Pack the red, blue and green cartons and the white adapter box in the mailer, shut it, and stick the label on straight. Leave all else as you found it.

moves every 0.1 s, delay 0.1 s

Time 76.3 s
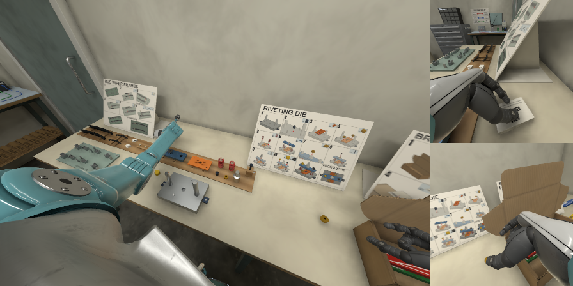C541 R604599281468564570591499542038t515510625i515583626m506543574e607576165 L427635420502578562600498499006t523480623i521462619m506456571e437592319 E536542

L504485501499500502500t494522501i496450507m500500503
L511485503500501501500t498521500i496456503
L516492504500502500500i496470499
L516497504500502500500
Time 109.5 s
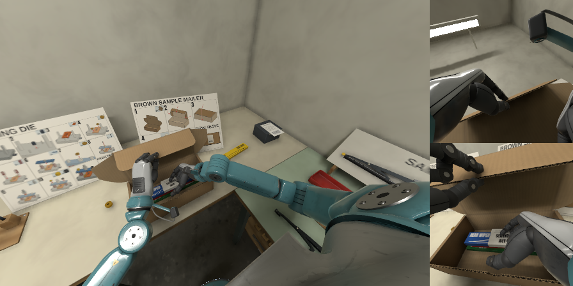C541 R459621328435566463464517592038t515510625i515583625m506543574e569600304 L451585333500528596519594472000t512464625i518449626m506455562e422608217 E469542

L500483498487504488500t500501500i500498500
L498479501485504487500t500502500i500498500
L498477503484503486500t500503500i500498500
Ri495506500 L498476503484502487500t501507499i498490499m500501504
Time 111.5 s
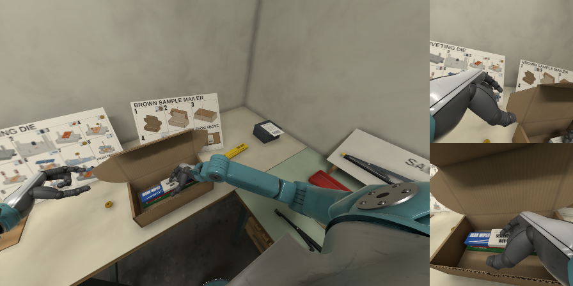C541 R459621328435566463464517592038t515510625i515583625m506543574e569600304 L398596316563553556561509422038t515490624i515417626m506457574e379566198 E469542

L514528512492502493500e506514518
L525516505496500497500e510520507
L530507497498496499500e513525494
L532503488499490500500e520537483
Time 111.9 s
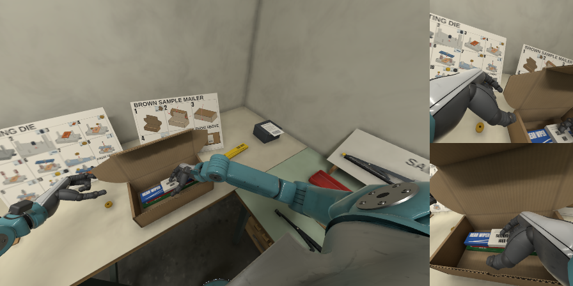C541 R459621328435566463464517592038t515510625i515583625m506543574e569600304 L407605318567553552562500422038t515490624i515417626m506457574e382574201 E469542

L530501482500485500500e529545478
L531500483500480501500e539550482
L535500488500478500500
Ri496508500 L539499497501476500500
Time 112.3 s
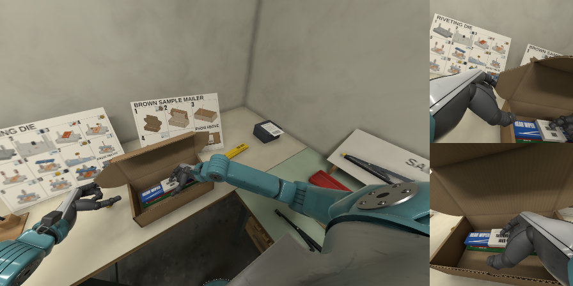C541 R459621328435566463464517592038t515510625i515583625m506543574e569600304 L419605312550554568580500441040t515490624i514413625m506457574e398594195 E469542

L542499505501476500500i501505500
L541499515500478500500i501506500e568538535
L537500523500481500500e558523543
L531500530500484500500i501506500e539509548
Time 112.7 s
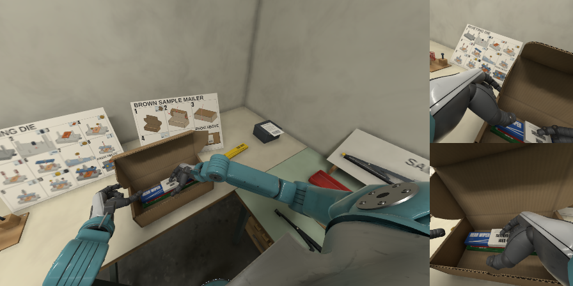C541 R459621328435566463464517592038t515510625i515583626m506543574e569600304 L434605317526553581595500470039t515490624i514415625m506457574e424610207 E469542

Ri496507499 L524500534500486500500e526499549
L515500535500489501500i501505500e522494544
L508500533499491501500e521493537
L501500528499493500500i501502500e515493529
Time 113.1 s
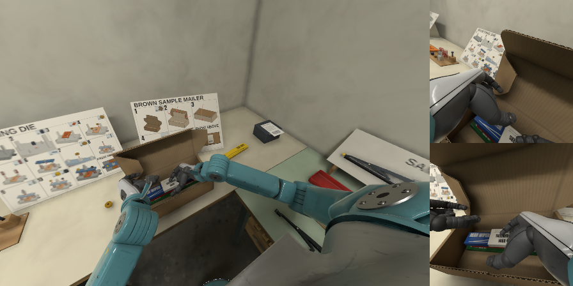C541 R459621328435566463464517592038t515510625i515583626m506543574e569600304 L440604330510553584599500488036t515490624i515420625m506457574e434609225 E469542

L497500524500495500500i501500500e509493522
Ri495507499 L495500516500497500500e504495514
Li501498500
Li501497500
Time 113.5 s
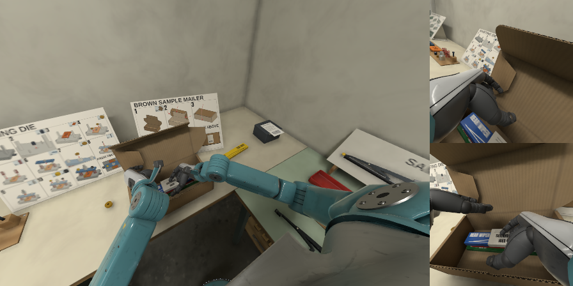C541 R459621328435566463464517592038t515510625i515583626m506543574e569600304 L438604336505553585600500494036t515490624i515421625m506457574e437607231 E469542

Li500496500
hold
L502501493500503500500i500495501
L504501479500506500500i500494501
Ri496507498 L499502464500511500500
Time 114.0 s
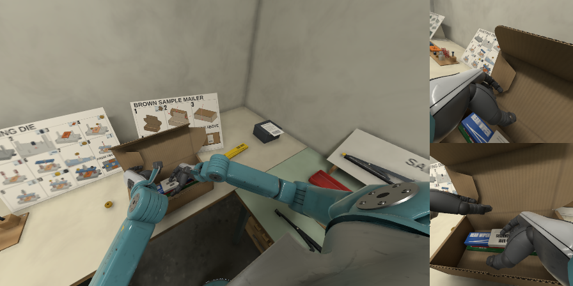C541 R459621328435566462464517592038t515510625i515583625m506543574e569600304 L440604332509553584599500490038t515490624i516417626m506457574e435608227 E469542

L489502455500516500500e460505448
R501501500 L476502453500519500500e443494439
R501488500 L468501455500522500500i500501500e433479435
R509479506i497505500 L475501458500520500500
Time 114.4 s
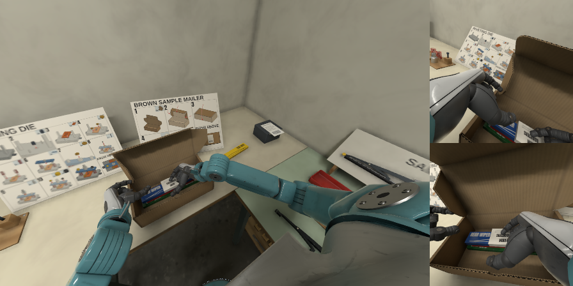C541 R460619327436567462465519592041t515510625i512589624m506543574e569599304 L432605313530553579593500465039t515490624i515415626m506457574e415606203 E469542

R521477514499500500500i501498501 L493502461500516500500i499502499
R534483522499500501500i503494502 L519504475500510500500
R543488529498500502500i503494501 L543506495i500501500
R547493534498499504500 L550508518496506498500e525518533
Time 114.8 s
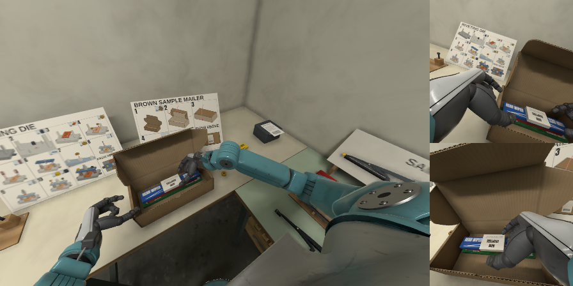C541 R472611336435565461465520592039t515510625i514585625m506543574e580592308 L439606303542553574587500450038t515490624i515417625m506457574e411604192 E469542

R548495536500499507500 L544508538489513497500e507505558
R547495537501498508500i500499500 L534510550485519498500e495492570
R545496538502498508500 L529512552485520499500e496485570
R542495541503499507500 L523513543487517499500e499484556
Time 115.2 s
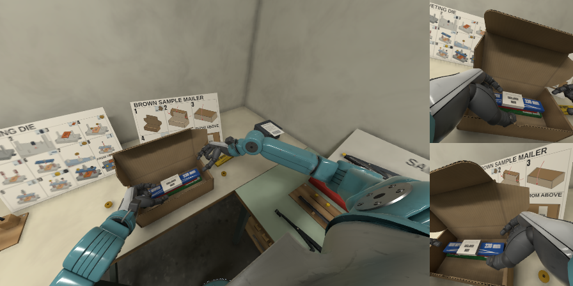C541 R492609351430559460461515591038t515510625i515583625m506543574e596580308 L456611320558562552573487433038t515490624i515417626m506457574e412603218 E469542

R538495544504499507500 L516513529490512500500e501486537
R526494546505498506500 L508514515494507500500e501493518
R509494546506498506500 L502517506
R493493539505499505500 L499519501
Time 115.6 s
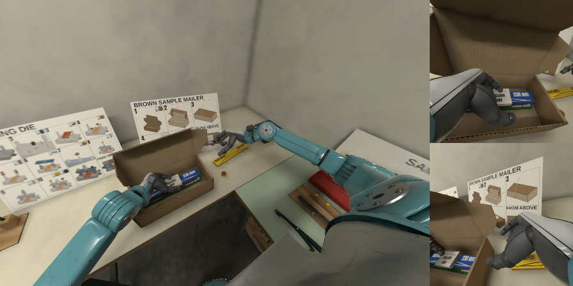C541 R503606371425554462458505591038t515510625i515583625m506543574e594580310 L460617328564567538565480426038t515490624i515417626m506457574e413599228 E469542

R483493527503500504500 L499519500
R479496507502500502500 L499514499
R479499488 L500509499
R485501476500503500500 Li498498500
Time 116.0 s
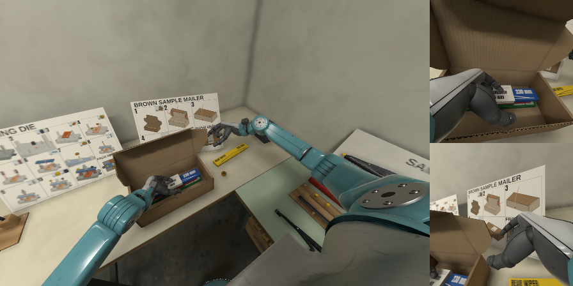C541 R495604375423553464457500590038t515510625i515583625m506543574e586583314 L460621328564566540565482426037t515490624i517419626m506457574e414601226 E469542

R494501471500506500500
R501501469500510499500 Li497496499
R502501468500514500500e528494480
R499500466500516501500e515516469 Li496496499
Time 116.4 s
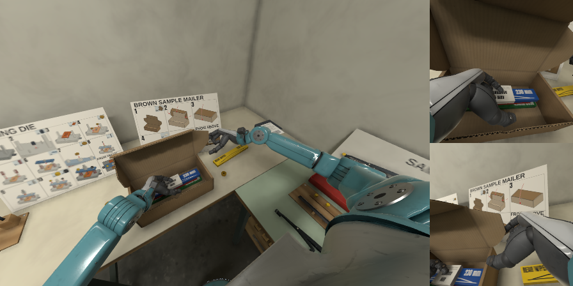C541 R494605363419554475471500596039t515510625i515585625m506543574e597580307 L460621328564566540565482426037t515490624i517418625m506457574e414601226 E469542

R493500465500518501500e495542456 Li496496500
R489501467499520501500i501496500e476555449
R482501470499522500500e457557446 Li496496500
R474500473500523500500i501494501e441553448 Li496495500
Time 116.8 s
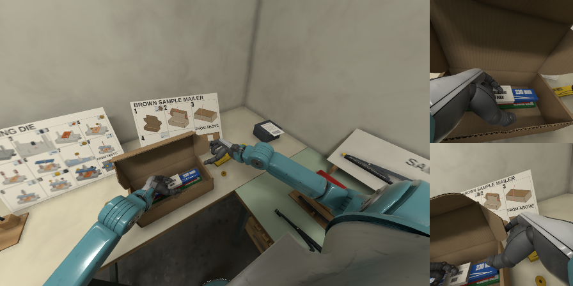C541 R489605350415553498498500600040t515510625i514586625m506543574e589600287 L460621328564566540565482426037t515490624i516418625m506457574e414601226 E469542

R467500478500521500500i501494501
R462501484499518500500
R460501493499515500500i502494500e440516485 L499508499497500500500
R461501500499513500500e453506504 Li496495500
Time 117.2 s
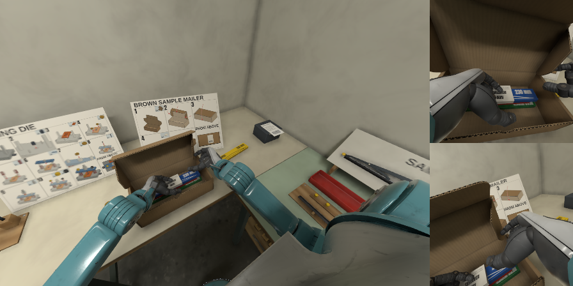C541 R475604344418552522526500597038t515510625i515583626m506543574e563613273 L460621328564566540565483426037t515490624i515417625m506457574e414601226 E469542

R466501507500511499500e463501514
R471501511500509499500e469498517
R478500514500506500500e479495520 Li496494500
R484500514500504500500e488494521
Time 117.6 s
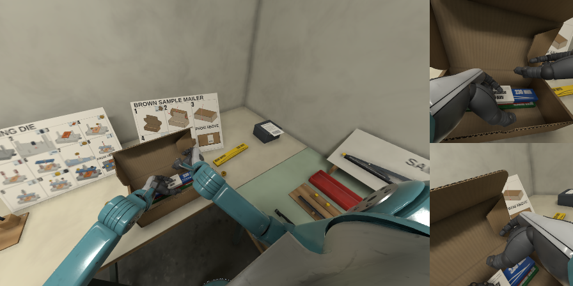C541 R464604348421552533539500592036t515510625i516580626m506543574e550613279 L460621328563566540565483426037t515490624i515418625m506457574e414601226 E469542

R492501510i499501500e494496515
R496501504i499502500e498499506
Ri499503500e500500502 L499509499
R501501500499499500500i500504500
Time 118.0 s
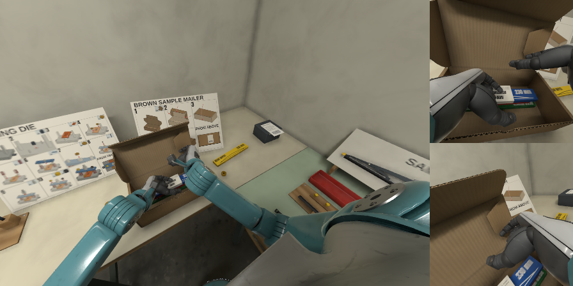C541 R462604350422552535541499591036t515510625i515580625m506543574e548612283 L460621328563566540565483426037t515490624i515417626m506457574e414601226 E469542

R510502492499496500500e520499503 Li497493500
R522502485499492500500i500504500e535500496
R537502485500488500500e556496496
R547502491500484500500i500503499
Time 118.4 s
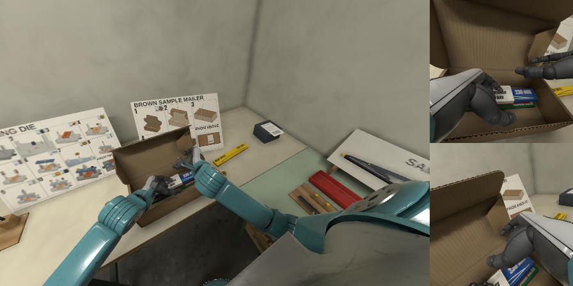C541 R471604345419552527531500595038t515510625i515583625m506543574e562611282 L460621328563566540565483426037t515490624i515417626m506457574e414601226 E469542

R552502501500480500500
R553501510500478500500i500500499
R552500517500478500500i500499501 Li496492499
R548499521500479500500e569418534
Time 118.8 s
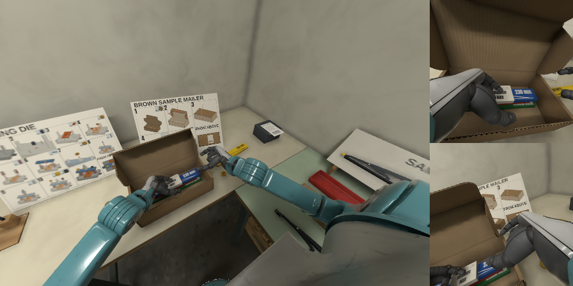C541 R492605347415553502502500600039t515510625i515584625m506543574e598592290 L460621328563566540565483426037t515490624i515417626m506457574e414601226 E469542

R538499522499483500500
R528499519499488500500i500499500 Li496492498
R516499512500494500500
hold
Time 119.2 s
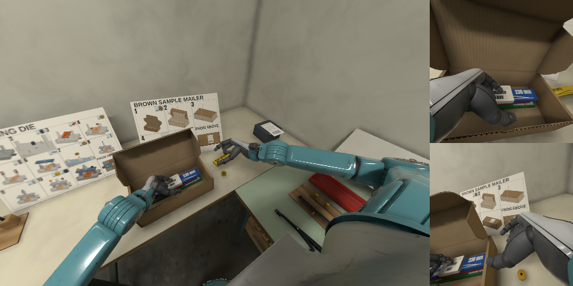C541 R505604353416553486483500599038t515510625i515583626m506543574e611566301 L460621328563566540565483426038t515490624i515417625m506457574e414601226 E469542

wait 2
Li496493500
hold
R499501502
hold
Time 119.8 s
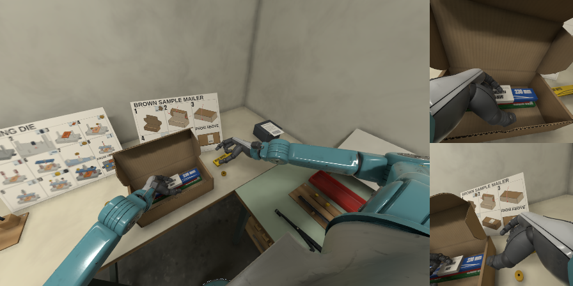C541 R505604353416553486483500599038t515510625i515583625m506543574e611566301 L460621328563566540565483426038t515490624i515417625m506457574e414601226 E469542

hold
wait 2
Rt500498500i500504500m500500504
Rt500491501i502511501m499503521
Rt500483500i504517500m498525543
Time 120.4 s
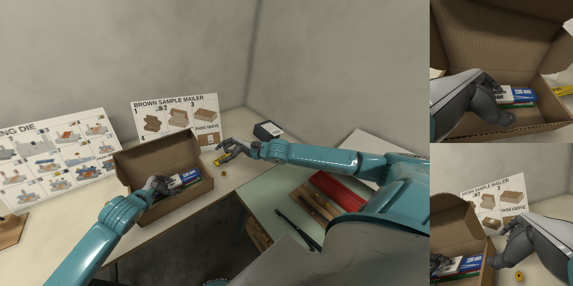C541 R505604354416553486483500599040t515509625i515585626m506543576e611566301 L460621328563566540565483426038t515490624i515417625m506457574e414601226 E469542

Rt500481498i505515499m498549545
Rt500486498i504512498m499558530
Rm500536511
Rm500521500
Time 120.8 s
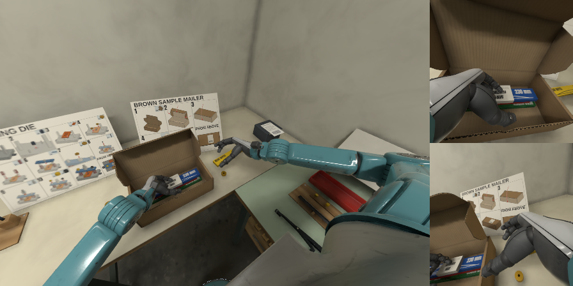C541 R505604354416553486483500599095t515489623i520604625m504594626e611566301 L460621328563566540565483426038t515490624i515417625m506457574e414601226 E469542

hold
Rm500506499
Li496493500
R499499501t500507501i500497501m500496500 L499507499t500498500i498499500
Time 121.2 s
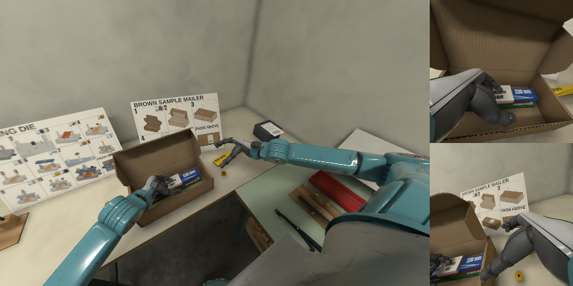C541 R505604354416553486483500599096t515488623i521606624m504606625e611566301 L460621328563566540565483426038t515490624i515417625m506457574e414601226 E469542

R494488502500499498500t500513501i500492501m500490500 L499496499t500492500i499508500
R488474504500497497500t500516501i500489501m500488500 L499483499497499499500t500488500i500511500
R482462505501495495500t500513500i500487500m500488500 L497472495501493499500t500489500i500512500
R480456505501494494500t500513500i500489500m500488500 L494471488503486499500t500490500i501512500e503503493
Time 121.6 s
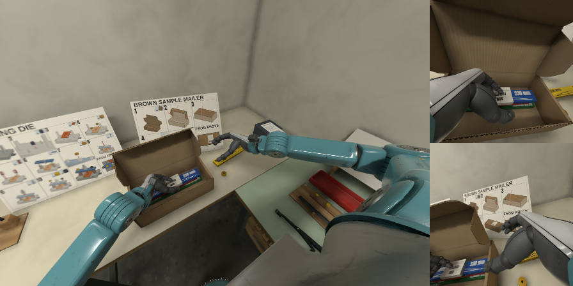C541 R501595355419556483480500598076t515503624i521594625m504594625e610561306 L460614327562566542568482429023t515480624i515426626m506457574e414600227 E469542

R477455505502493493500t500513500i500488500m500488500 L490475479505481499500t500491500i500506500e507509485
R474456506502493493500t500507500i500488500m500488500 L486479473506478499500t500492500i500506500e511513478
R471458507502493494500t500505500i500490500m500494500 L482485470507476500500t500497500i500505500e514516474
R468459507502493494500t500503500i500495500m500495500 L479489469507475501500i500503500e515514474
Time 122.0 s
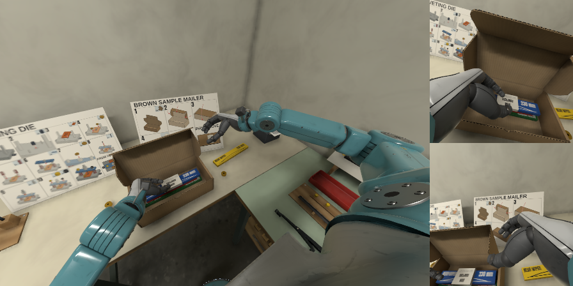C541 R490577357427564477470500595051t515514624i521580625m504580625e599562317 L453605317547561564586486451010t515471625i515434626m507457574e418605218 E469542

R464463507502493493500m500499500 L477494471507475502500t500493498i501509498m500500499e514512475
R460467507503493493500t501515498i500491499m500494499 L474495475507475502500t500498500i500501500m499500500e513510478
R455475506503493493500t500501500i500498500m500499500 L470495482507476503500
R452483505503493493500t501511498i500492499m500495499 L469494490507476504500t500502501m500500501
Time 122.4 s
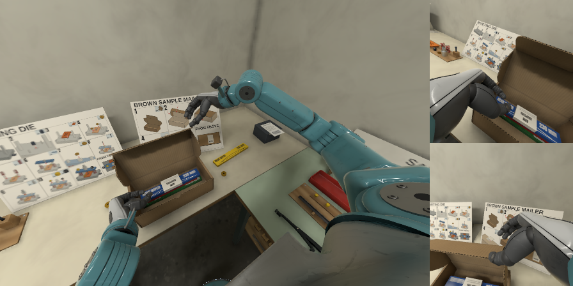C541 R474564359437572471460501592036t516523623i521573625m504576625e576563330 L441602308519554582598492483006t515468624i515438625m506457574e423609210 E469542

R450493502504493493500t499493501i500504501m500500501 L469492498506477504500
R452502498504493494500 L472491503505478504500e512502515
R461509494504494494500 L479492506504482504500e510500519
R473513492503495495500m500501500 L487494507503487504500e509499517
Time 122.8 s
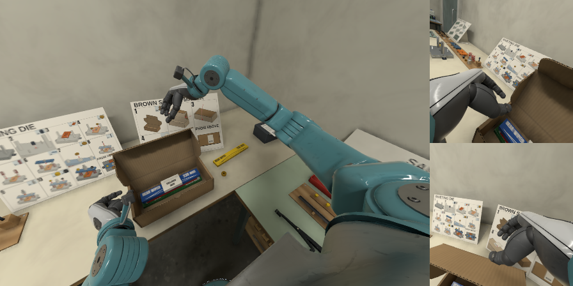C541 R455563358448579469450501587044t515518624i521576626m504576626e555560334 L429598308490548587599498513008t515470625i515437626m506457575e429610214 E469542

R487509494 L494497505501493502500
R496504498501499500500 L499499502500497501500
L500500500
hold
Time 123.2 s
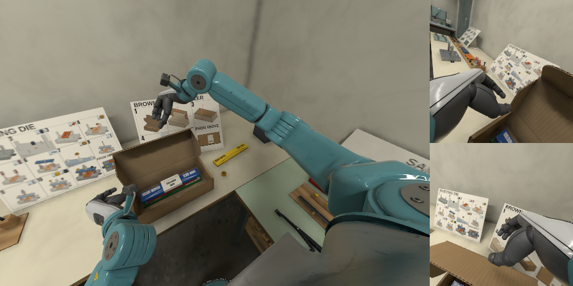C541 R452566357450581469448501585045t515517624i521577626m504577626e552560334 L427597309483547587598500520008t515470625i515437626m506457575e430610217 E469542

hold
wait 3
R501499500
hold
hold
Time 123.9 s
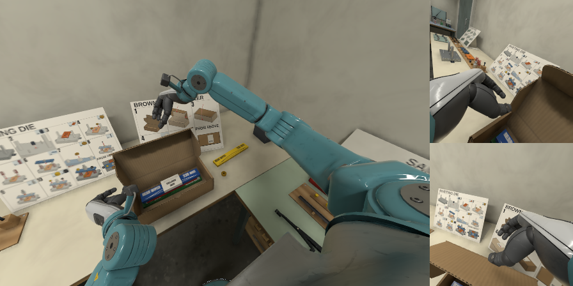C541 R452566357450581469448501586045t515517624i521577626m504577626e552560334 L427597309483547587598500519008t515470625i515437626m506457575e430610217 E469542

hold
L498503509t500496500i500504500
L496505517t500494500i500506500
R500501500 L496506520t500494500i501506500
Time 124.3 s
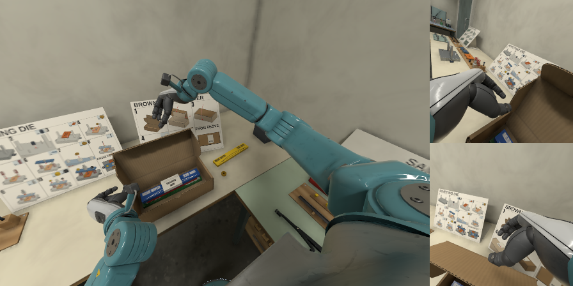C541 R452566357450581469448501586045t515517624i521577626m504577626e552560335 L426598313483547587598500520003t515467625i515440626m506457575e431610219 E469542

R500502499 L497505518t500494500i501507500
R504508492 L498503511t500495500i501506500
R508516485 L499501504t500495500i501506500
R508520484499500499500 L500501500t500499499i500504499
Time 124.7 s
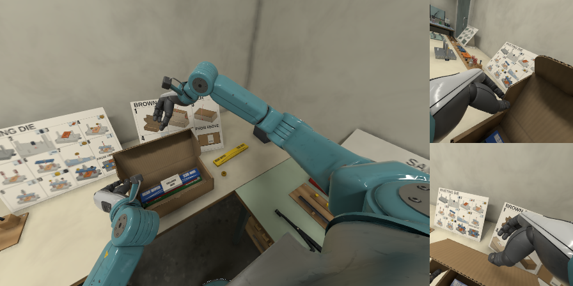C541 R453569354450581469448501586045t515517624i521577626m504577626e555563334 L425600318483547587598500520000t515462625i516445626m506457575e431609222 E469542

R507521488497501498500 L501501499t502485494i503517493m500500498
R505523491496500497500 L501502499t504471485i506530484m500500497
R504526493495500497500 L501501499t505461478i508538476m500500497
R503527495495500497500 L501501499i508536477m500500497
